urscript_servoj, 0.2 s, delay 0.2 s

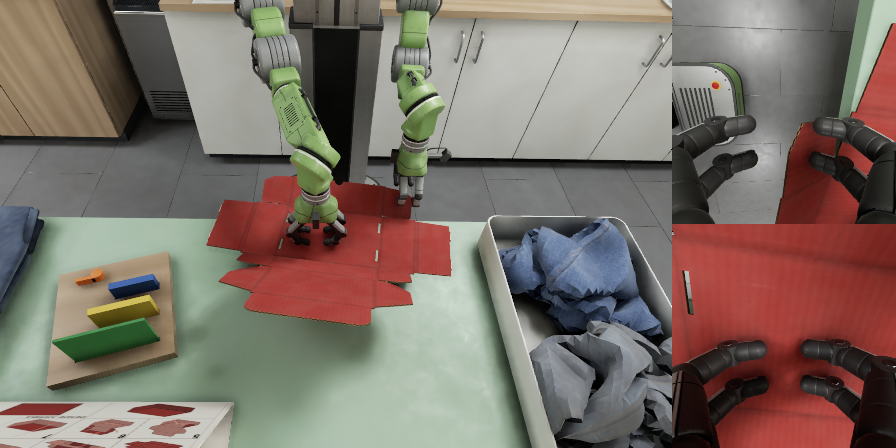R joints -17 11 48 32 36 -110 -38, 558 -45 800, 1 0 -100, -1 100 0, 27, tips 19 -21 130, 18 22 130, -18 22 130, -18 -22 130. L joints -4 -15 29 98 51 -136 -125, 428 174 816, 9 0 -100, 100 -1 9, 47, tips 18 32 130, 18 -32 130, -18 -32 131, -18 32 131. Torso joints 717. Base. Camera 1146 -26 1590, -62 3 -78, 1 100 3
servoj([-0.3040, 0.1979, 0.8324, 0.5513, 0.6226, -1.9172, -0.6579]) # right
rq_move(200) # right
set_thumb([0.019, -0.021, 0.130]) # right
set_index([0.018, 0.022, 0.130]) # right
set_middle([-0.018, 0.022, 0.130]) # right
set_ring([-0.018, -0.022, 0.130]) # right
servoj([-0.0743, -0.2587, 0.5026, 1.7071, 0.8869, -2.3799, -2.1861]) # left
rq_move(160) # left
set_thumb([0.018, 0.032, 0.130]) # left
set_index([0.018, -0.032, 0.130]) # left
set_middle([-0.018, -0.032, 0.131]) # left
set_ring([-0.018, 0.032, 0.131]) # left
set_torso([0.717])
set_base([0.000, 0.000, 0.0000])

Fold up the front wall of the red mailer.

servoj([-0.3039, 0.1934, 0.7945, 0.5530, 0.5963, -1.8725, -0.6808]) # right
rq_move(189) # right
set_thumb([0.019, -0.025, 0.134]) # right
set_index([0.018, 0.023, 0.135]) # right
set_middle([-0.018, 0.027, 0.133]) # right
set_ring([-0.018, -0.027, 0.134]) # right
servoj([-0.0580, -0.2204, 0.3892, 1.7645, 0.7400, -2.1254, -2.4862]) # left
set_thumb([0.018, 0.032, 0.131]) # left
set_index([0.018, -0.031, 0.130]) # left
set_ring([-0.018, 0.031, 0.131]) # left
set_torso([0.716])
